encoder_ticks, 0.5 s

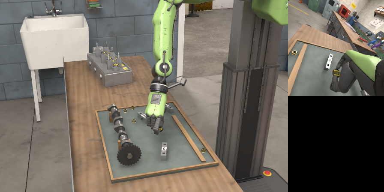R joints -57 88 79 -7 114, 316 -637 923, 0 0 -100, 85 -53 -1, 13, tips 17 27 107, 17 66 108, 6 45 63, -10 43 56. Torso joints 838. Base. Camera 1314 -964 1562, -87 24 -43, 27 96 -1
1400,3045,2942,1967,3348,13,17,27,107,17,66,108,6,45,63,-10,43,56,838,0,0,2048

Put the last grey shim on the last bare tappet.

1408,3033,2945,1962,3334,0,17,32,104,19,59,105,6,45,63,-10,43,56,896,0,0,2048
